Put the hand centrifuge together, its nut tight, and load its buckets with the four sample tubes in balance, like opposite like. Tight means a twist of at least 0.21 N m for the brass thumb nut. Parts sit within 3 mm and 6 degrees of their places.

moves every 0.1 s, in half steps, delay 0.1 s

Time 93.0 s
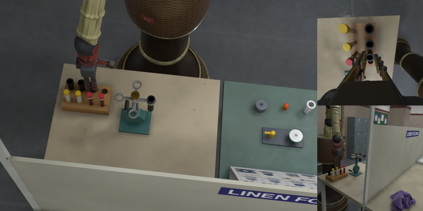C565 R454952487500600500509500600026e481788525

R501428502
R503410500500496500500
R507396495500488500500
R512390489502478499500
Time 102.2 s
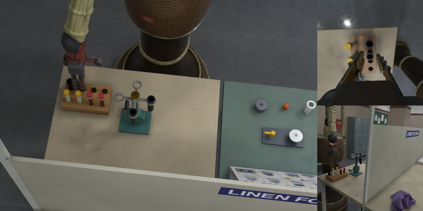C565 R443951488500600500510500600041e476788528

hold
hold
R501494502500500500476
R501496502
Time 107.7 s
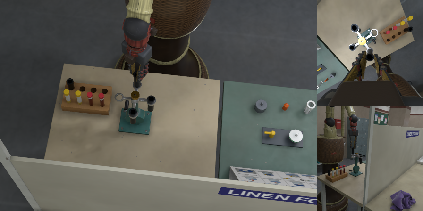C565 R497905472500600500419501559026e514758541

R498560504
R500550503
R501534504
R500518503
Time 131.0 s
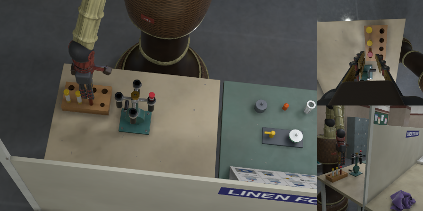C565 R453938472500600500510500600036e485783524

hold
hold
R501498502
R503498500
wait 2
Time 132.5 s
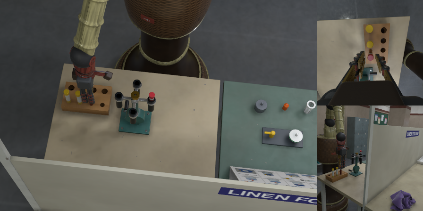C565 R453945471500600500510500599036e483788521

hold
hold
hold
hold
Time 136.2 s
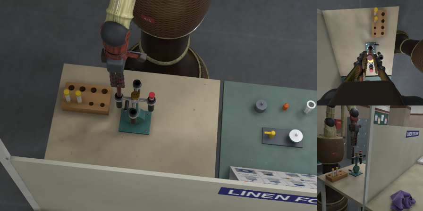C565 R482894458501600500511500599019e508759537

R500552503
R500562503
R500564503
R500554503
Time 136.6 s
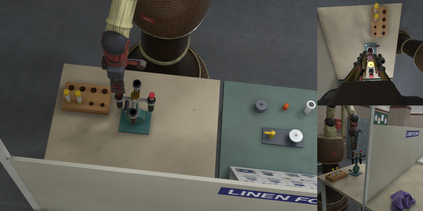C565 R482906458501600500511500599019e506765531

R498536504
R498518504
hold
R501500504
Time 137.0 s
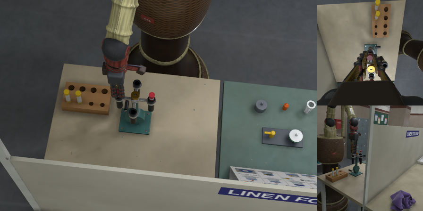C565 R481912458501600499511500599019e505767529

hold
hold
R498496501500500500512
hold
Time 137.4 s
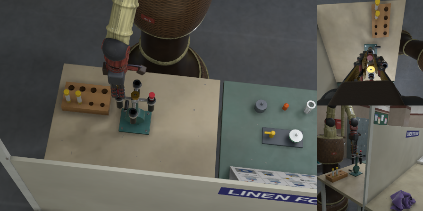C565 R482912458501600500511500599019e505768529

hold
hold
hold
hold
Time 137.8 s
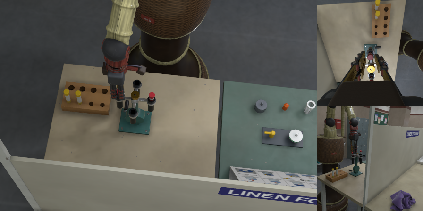C565 R482912458501600500511500599031e505768529

R500494503
R500480503
R498464504500500500506
R493458507
R485462510
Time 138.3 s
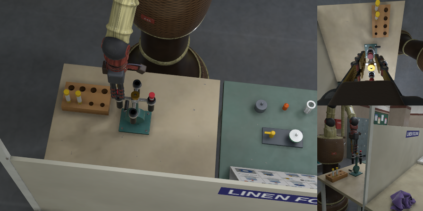C565 R481909458501600500511500599031e506766530

R464476515
R445490522
R425510529
R414524534
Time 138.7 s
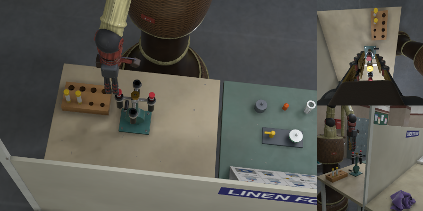C565 R475904461501600499511500599037e503764534

R413538537
R417546534
R423556532500500503500
R427566529
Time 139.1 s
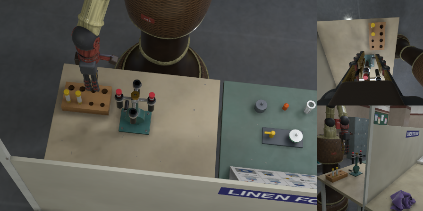C565 R457912467501600500511500599037e493768533

R440574525
R452578522
R469572512
R484560509
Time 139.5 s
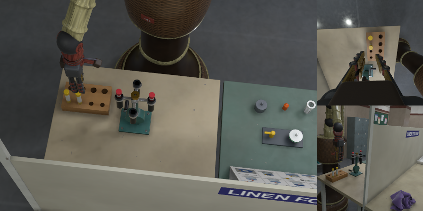C565 R444927472501600500511500599037e483778529

R496540505
R501524504500500503500
R501510502
hold
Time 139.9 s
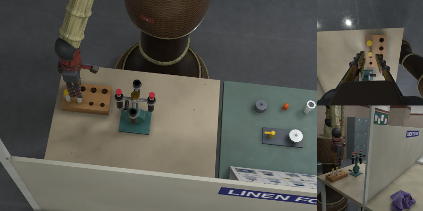C565 R442937473501600500511500599037e479784526

R500498500
hold
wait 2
R500512503
R500526503500498500500
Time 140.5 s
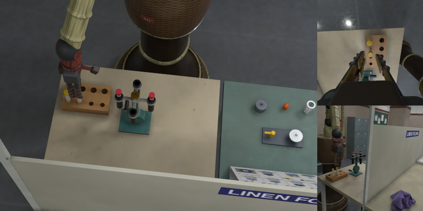C565 R442938473500600500511500599037e479785525

R500534503
R498528501
hold
R501502504
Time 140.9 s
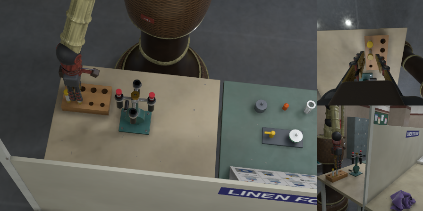C565 R441944473500600500510500600037e477789523

R502496503
R502498503500500500475
hold
hold
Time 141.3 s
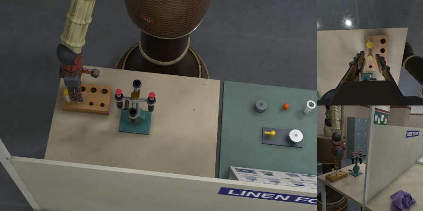C565 R442945473500600500510500600037e477790523

hold
hold
hold
hold
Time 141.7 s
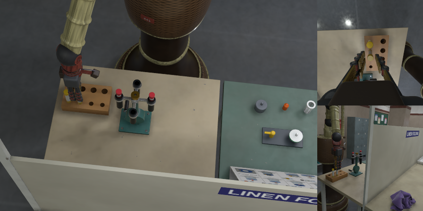C565 R442945473500600500510500600031e477790523

hold
hold
hold
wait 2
R501478502
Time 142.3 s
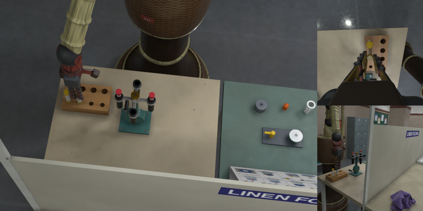C565 R442945473500600500510500600019e477790523

R501456502
R501430502
R502414503
R504400499
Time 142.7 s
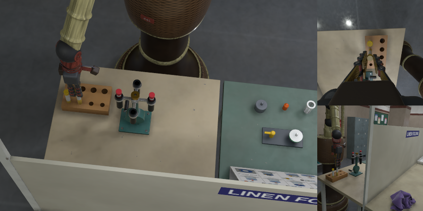C565 R442938473500600500510500600019e479784526

R508394497
R514390492
R522392489
R532394483
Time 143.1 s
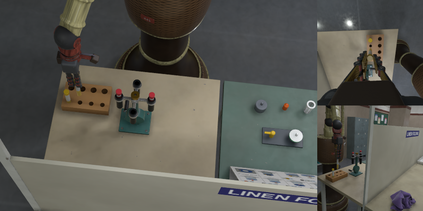C565 R444914472500600499510501600019e488769535

R541398478
R550404474
R557412470
R565420464
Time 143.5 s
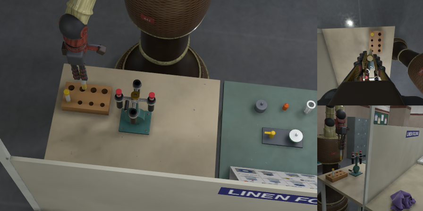C565 R451896468499600500510500600019e495762539

R572428459
R581442455
R587454453
R590468451
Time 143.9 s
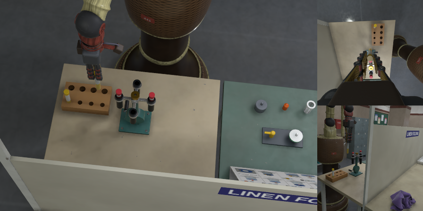C565 R466882459499600500510500600019e503757541

R590482451
R586502452
R579520456
R560536467
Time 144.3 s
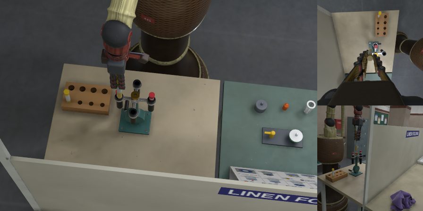C565 R484878448499600501510499600019e511757536

R539540480
R517536493
R506524501
R499512506
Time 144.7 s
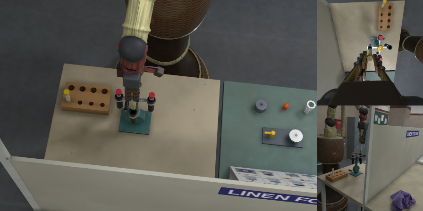C565 R494887442500600501510499600019e513762530

hold
R500498503
hold
hold
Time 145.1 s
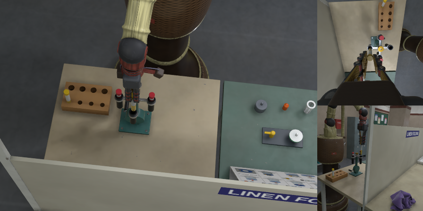C565 R494889443500600500510500600019e513762530

hold
hold
hold
R498494504
R497494507
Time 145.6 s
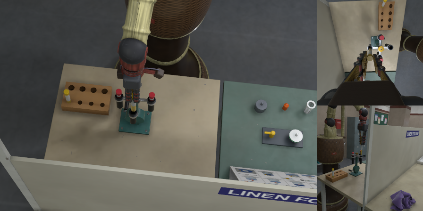C565 R494889442500600500510500600019e513762530

hold
hold
R500498503
hold
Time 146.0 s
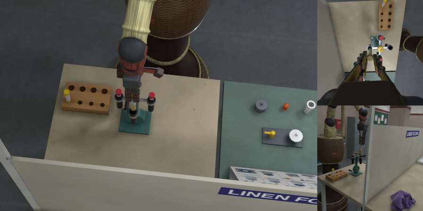C565 R494888443500600500510500600019e513762530

R500500503
R498506504
R498512504499500498500
R498516504
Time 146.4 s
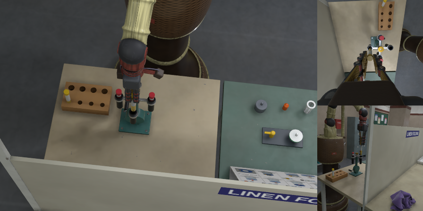C565 R494890443500600500510500600019e513762529

R498520501
R500528503
R500540503
R498556504498500501500
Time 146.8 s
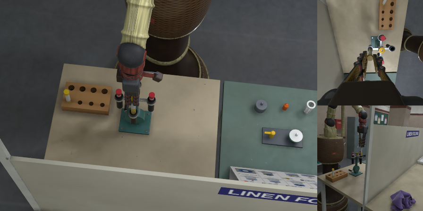C565 R494897442501600500510500600019e512765526

R499564506
R500560503
R500546503
R500530503
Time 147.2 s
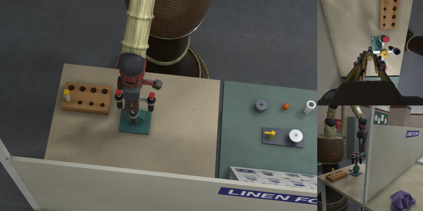C565 R494909443500600500510500600019e511770522

R499512506
hold
R500496503
hold
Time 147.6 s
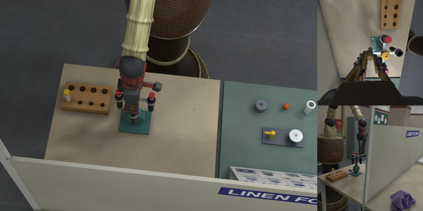C565 R494912443500600499510501600019e511772521

hold
hold
hold
hold
R500496503
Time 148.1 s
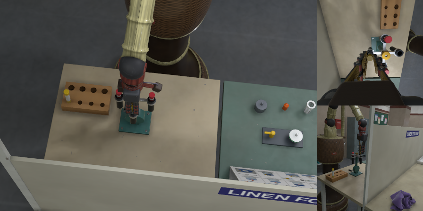C565 R494912443500600499510501600019e511772520

hold
hold
R498496501500500500512
hold
hold
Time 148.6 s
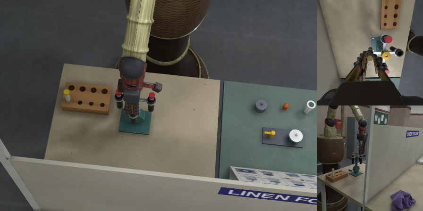C565 R494912442500600500510500600019e511772520

hold
hold
hold
hold
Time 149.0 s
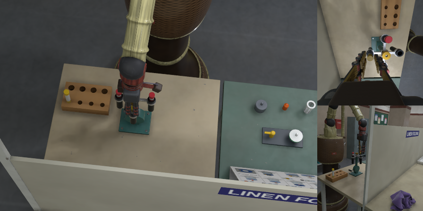C565 R494912442500600500510500600031e511772520

hold
R500486503
R500466503
R493452507500500500506
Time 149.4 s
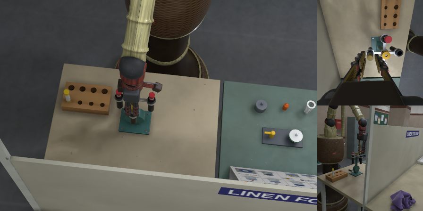C565 R494911442500600500510500600031e511772520

R483450514
R463460524
R440476533
R418498543
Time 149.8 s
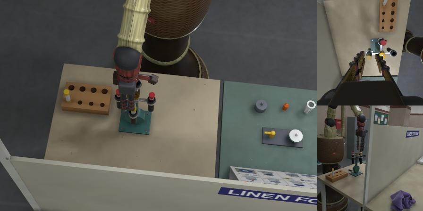C565 R487902446500600500510500600037e509767526

R404512548
R400524553
R400532553
R403540553
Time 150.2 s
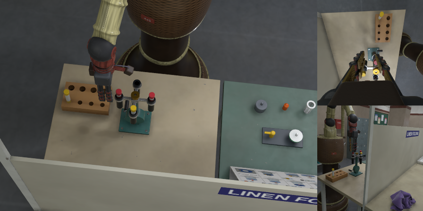C565 R466907456501600500510500600037e499768529

R405544550
R407550548
R410554549
R413560547
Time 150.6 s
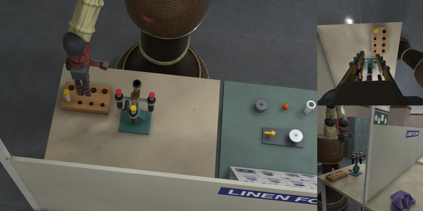C565 R449916465501600500510500600037e490772529

R418566543
R430568537
R451566527
R471554518
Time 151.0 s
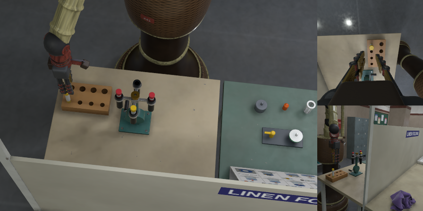C565 R433930473501600500510500600037e478781529

R489538508
R497520502
R503508500
hold
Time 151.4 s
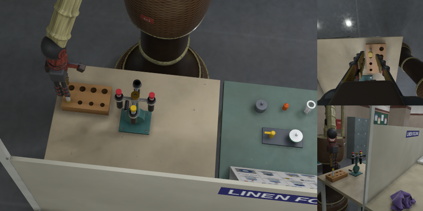C565 R431938474501600500510500600037e473787527

hold
hold
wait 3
R503498500
hold
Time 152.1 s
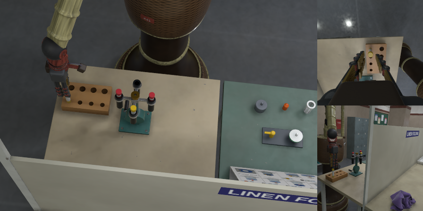C565 R431938474500600500510500600037e473787527

hold
hold
R501512504500502500500
R501526504
R501534504
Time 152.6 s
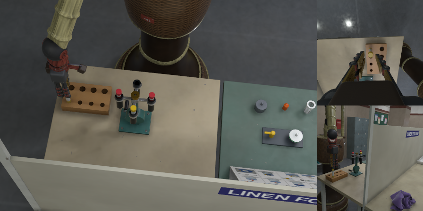C565 R431940474500600500510500599037e473788526

R500526500
R502514503
R502502503
hold
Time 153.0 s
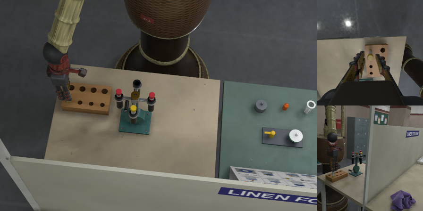C565 R431945474500600500511500599037e472792524

R502496503500500500475
hold
hold
hold
hold
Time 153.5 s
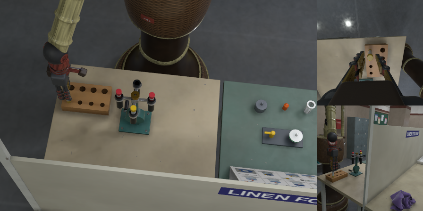C565 R431945474500600500511500599037e471792524

hold
hold
hold
hold
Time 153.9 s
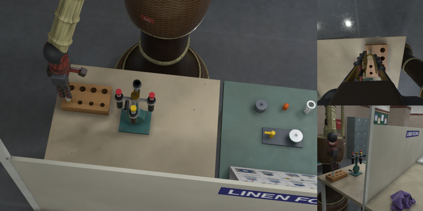C565 R431945474500600500511500599020e472792524

hold
R501478502
R501456502
R501432502
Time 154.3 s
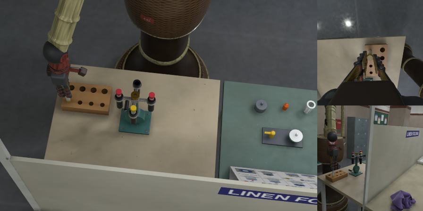C565 R431943474500600500511500599019e472791525

R507418503
R520406501
R539402500
R558408499
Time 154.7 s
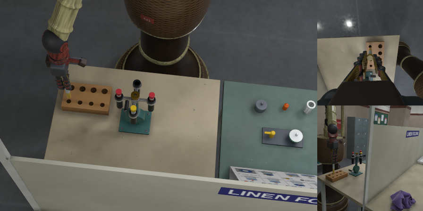C565 R433926474500600499511501599019e477781530

R571414497
R579422498
R584426497
R589432498
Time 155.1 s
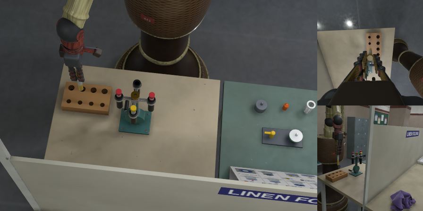C565 R448909473499600500511500599019e489768536

R591436497
R594442498
R597444498
R598448497
